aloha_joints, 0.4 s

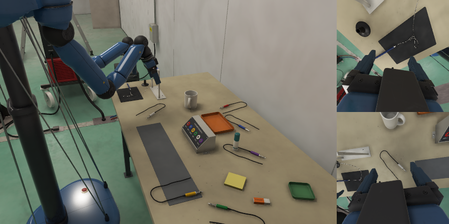R joints -27 25 101 -11 -111 28, 564 -16 219, 31 -4 -95, -12 -99 0, 94. L joints 14 21 90 0 -111 -68, 540 331 114, 0 0 -100, -81 -59 0, 94. Torso joints 771. Base. Camera -44 -1343 850, 40 77 -50, 89 -46 0
[0.248, 0.366, 1.566, 0.004, -1.931, -1.192, 1.00, -0.468, 0.436, 1.771, -0.193, -1.931, 0.492, 1.00, 0.771, 0.000, 0.000, 0.000]

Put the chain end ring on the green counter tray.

[0.289, 0.381, 1.534, 0.000, -1.910, -1.506, 1.00, -0.603, 0.554, 1.613, -0.246, -1.890, 0.618, 1.00, 0.771, 0.000, 0.000, 0.000]
